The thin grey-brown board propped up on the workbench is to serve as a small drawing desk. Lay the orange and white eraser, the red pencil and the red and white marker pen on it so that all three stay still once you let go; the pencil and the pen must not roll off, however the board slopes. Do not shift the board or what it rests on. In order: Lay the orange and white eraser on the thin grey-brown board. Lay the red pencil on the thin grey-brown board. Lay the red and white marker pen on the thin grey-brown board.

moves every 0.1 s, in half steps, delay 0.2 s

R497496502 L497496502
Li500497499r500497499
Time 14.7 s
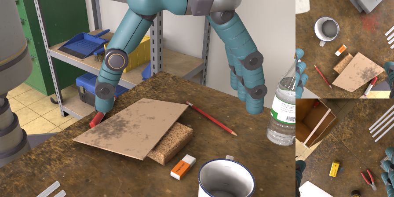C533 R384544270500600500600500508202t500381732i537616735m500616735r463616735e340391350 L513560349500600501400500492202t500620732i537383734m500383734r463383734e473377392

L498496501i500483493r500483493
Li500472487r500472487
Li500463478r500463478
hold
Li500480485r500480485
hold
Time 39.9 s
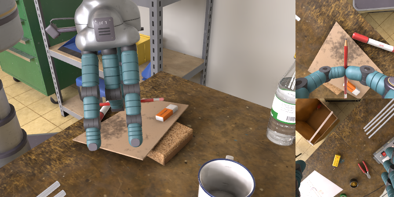C533 R384514270500600500600500508202t500381732i537616735m500616735r463616735e340362350 L484587381505599489509510599000t500516708i537349717m500491711r463346715e466398352

L482514466500558490500e412544453
L483518468500554490500e412548456
L485524471499544491500
L491530480500532493500
L498530487499518496500
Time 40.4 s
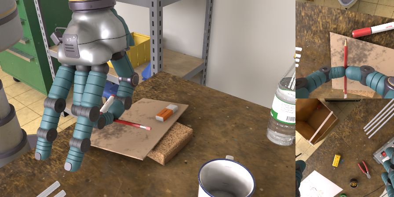C533 R384514270500600500600500508202t500381732i537616735m500616735r463616735e340361350 L480593372505599486558508581000t500516708i537348716m500491711r463349718e447408341

L501528494499508498500
L502520499
L498510501499500498500
L498500501
hold
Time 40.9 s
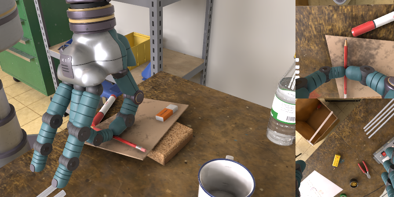C533 R384514270500600500600500508202t500381732i537616735m500616735r463616735e340361350 L480600369505599486566507575000t500516708i537348716m500491711r463349718e444416339

hold
hold
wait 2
L498498501t500499500m500501500r500497498
Lt500499500m500501500r500499500
Lt500501500m500499500
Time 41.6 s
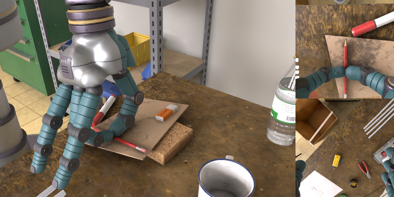C533 R384514270500600500600500508202t500381732i537616735m500616735r463616735e340361350 L480600369506599486566507575000t500516708i537348716m500491711r463349718e444416338

L497498502t500502500m500498500
Lt500503500i500499499m500496500r500496497
L498496501t500508500i500494495m500490500r500491493
L498488501t500508500i500491493r500493494
L496480505t500506500i500491493r500493495
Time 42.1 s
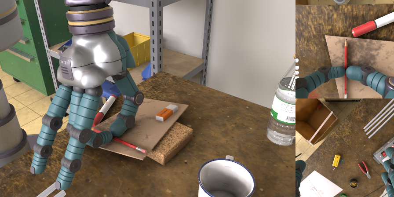C533 R384514270500600500600500508202t500381732i537616735m500616735r463616735e340361350 L480600369506599486566507575005t500519708i537347715m500486711r463351720e443417338

L494470509500504500500t500501500i500494495r500493494
L492464517501510497500i500496497m500498499
L490464528504522495500t500505500m500493499
L488468542507534493500i500499499r500493495e439508486
L488476557508548490500
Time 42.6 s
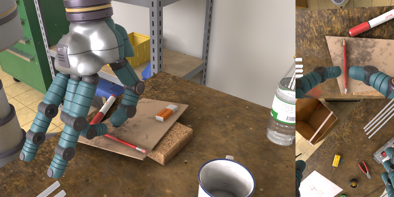C533 R384514270499600500600501508202t500381732i537616735m500616735r463616735e340361350 L479593373506599486572505569018t500525708i537336706m500478710r463350718e440412338

L483486567509558489500r500494495
L483494574511564488500i500495496r500491492
L485500573513564487500r500492493
L485504573513564487500i500496496e396602496
L485506573512562489500e396610503
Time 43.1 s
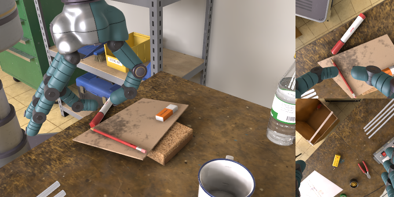C533 R384514270500600500600500508202t500381732i537616735m500616735r463616735e340362350 L476590389509599491597494524028t500530708i537336707m500473710r463338709e419427334

L487508569510556490500e410604510
L486510558509548492500e425592517
L490508543507534493500
L495506528505522497500
L497502514
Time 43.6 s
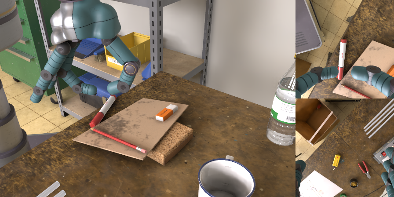C533 R384514270500600500600500508202t500381732i537616735m500616735r463616735e340361350 L473592405513599496596487476028t500530708i537336706m500473710r463336707e398452336

hold
hold
hold
L497502502
L497510502
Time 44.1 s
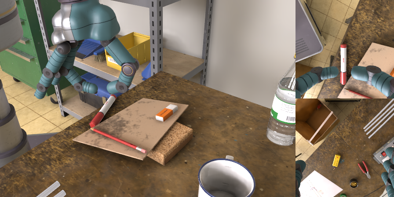C533 R384514270500600500600500508202t500381732i537616735m500616735r463616735e340362350 L473593406513599496595487472028t500530708i537336706m500473710r463336707e397454337

L497522502
L497532499e511506498
L497538499e531500496
L498538501e527504496
L498530501502500499500e511510502
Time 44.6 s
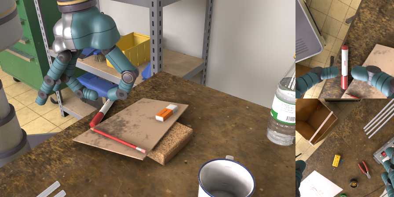C533 R384514270500600500600500508202t500381732i537616735m500616735r463616735e340362350 L472599406513599496595487472028t500530708i537336706m500473710r463336707e398457337

L497522502e499510503
L497510502
L498504504
L498502501m500499501
hold
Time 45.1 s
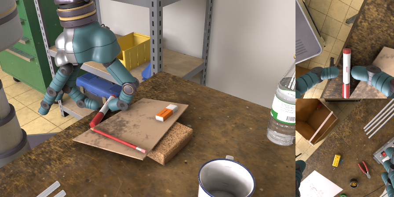C533 R384514270500600500600500508202t500381732i537616735m500616735r463616735e340362350 L472606406513599497595486472027t500530708i537336706m500474709r463336707e402459337

Lm500498502
Lm500497503
Lt500497500m500500502
Lt500495500m500503502
L499500498t500495500
Lt500496500m500504501
Lt500496500m500504501
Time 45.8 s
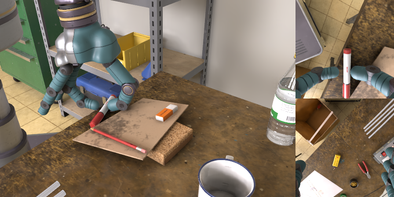C533 R384514270500600500600500508202t500381732i537616735m500616735r463616735e340362350 L472606406513599497595487472023t500527708i537336706m500475709r463336707e402459337

Lm500504501
Lt500497500m500504501
Lt500496500m500504501
Lm500504501
Lt500501499m500499501
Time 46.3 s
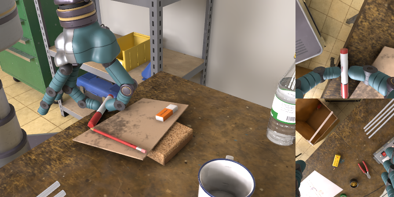C533 R384514270500600500600500508202t500381732i537616735m500616735r463616735e340362350 L472606406513599497595487472014t500522708i537336706m500480709r463336707e402459337

Lt500500498i500504504m500501499r500503503
L499498503t500499498i500510508m500502499r500509508
L501496504i500510508m500503499r500510508
L502492511i500510508r500512509
L502488518i500510507r500509507
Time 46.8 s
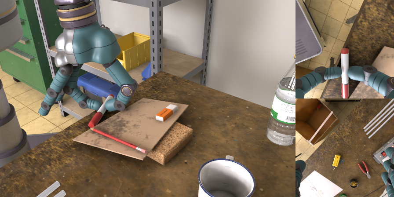C533 R384514270500600500600500508202t500381732i537616735m500616735r463616735e340362350 L472606406513599497595487472012t500522707i537342712m500482709r463341711e402459337

L504478519t500498499i500510507r500511507
L504466519i500511507r500511507
L503458515i500511507r500507504
L501456509i500511506m500503499r500508504
L499464503i500509505r500508504
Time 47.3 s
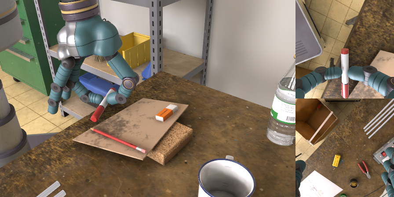C533 R384514270500600500600500508202t500381732i537616735m500616735r463616735e340362350 L473601410513599497595486472011t500522707i537357722m500482709r463358724e404458337

L498474501i500506503r500508504
L498486501
hold
Lt500498500
hold
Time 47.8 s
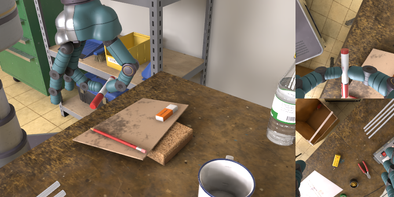C533 R384514270500600500600500508202t500381732i537616735m500616735r463616735e340362350 L473595410513599497595486472011t500522707i537368728m500482709r463368728e404454336

hold
L498496504
L500496500498498501500
L504492495496492501500i500499500r500499500
L513488487494480502500i500498499r500498499e534472494
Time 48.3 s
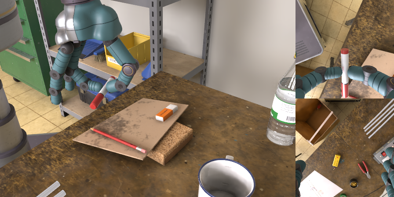C533 R384514270500600500600500508202t500381732i537616735m500616735r463616735e340362350 L473595410513599497595486472011t500521708i537368729m500482709r463368728e405454336

L519486478492466506500i500497499r500497499
L526484470488456508500i500497498r500498499
L533484463487448509500r500498499
L535486459488442511500
L535486459489440512500i500498499r500498499e607414512
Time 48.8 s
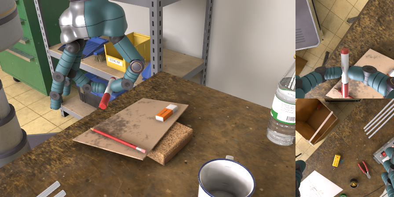C533 R384514270500600500600500508202t500381732i537616735m500616735r463616735e340362350 L478592405511599492599489500011t500521708i537365727m500482709r463365727e424440334

L535488459487442513500
L535490459487444513500
L533496460490446514500
L530504463490450514500
L526514470492460513500e571478529
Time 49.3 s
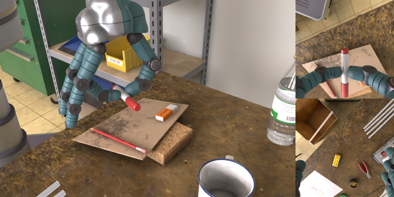C533 R384514270500600500600500508202t500381732i537616735m500616735r463616735e340362350 L488591393506599485585502553011t500521708i537363726m500482709r463363726e452420341

L520524479494472509500e551502521
L510528486496484505500i500499500r500499499e530518511
L503524493e512524504
L499516498
L498510501
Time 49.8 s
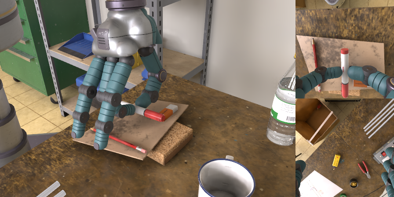C533 R384514270500600500600500508202t500381732i537616735m500616735r463616735e339362350 L494597386503598482565512575011t500521708i537362726m500482709r463363726e464420346

L499502503
hold
hold
hold
L498498501t500499500m500502500
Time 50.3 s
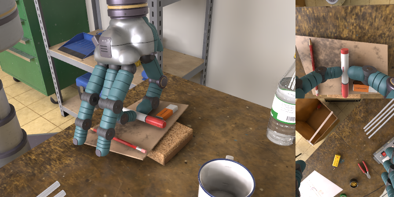C533 R384514270500600500600500508202t500381732i537616735m500616735r463616735e340362350 L494599386503598482566512574011t500521708i537361726m500482709r463362725e464422346

Lt500499500m500501500
Lt500501500m500499500
Lt500502500m500498500
L497492502t500503499m500497499
L497484502t500503500m500497500
L495472503t500506500i500489492m500494500r500488493
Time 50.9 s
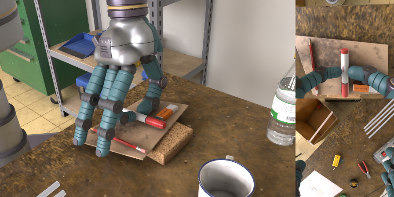C533 R384514270500600500600500508202t500381732i537616735m500616735r463616735e340362350 L494599386503598482566512574014t500523708i537361726m500481710r463362725e464422346

L491460501i500482487m500495501r500482488
L481448494503500501500i500480486r500481486
L472436483508500502500i500485489r500486489
L458428470511500502500t500506500i500492493m500493500r500491492e447400497
L449422460514500503500t500511501m500488501r500494495e437390504
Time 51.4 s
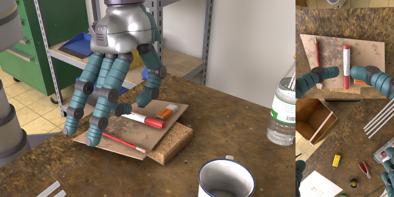C533 R384514270499600500600501508202t500381732i537616735m500616735r463616735e339362350 L492590385503598483566511574025t500528708i537342712m500475710r463344713e460409346

L442420454516500502500t500514509i500497497m500484512e442376518
L443420452516500502500t500512512i500496496e461370536
L446426457514500503500i500496496e488380549
L455434463512500504500t500505506i500494494e512396557
L468454474508500504500t500506504i500496496
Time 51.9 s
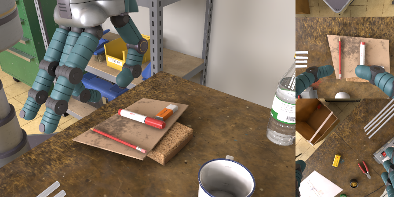C533 R384514270499600500600501508202t500381732i537616735m500616735r463616735e340362350 L480572376502600493566504575055t500542715i537341711m500458720r463336707e448384348

L480470482505500504500t500502500i500496496
L490486492t500499498
Lt500496497i500492493
Lt500497498
hold
